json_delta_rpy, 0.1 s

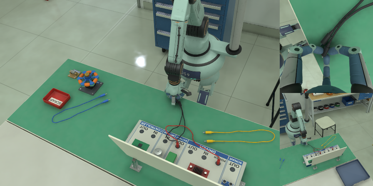R 314 27 9, 0 0 -100, 74 -67 0, 14, tips 0 -17 132, 12 7 131, -12 8 131. Base. Camera 1199 421 1191, -54 -38 -75, -48 87 -9

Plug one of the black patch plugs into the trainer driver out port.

{"arm": {"grip": 0.00}}
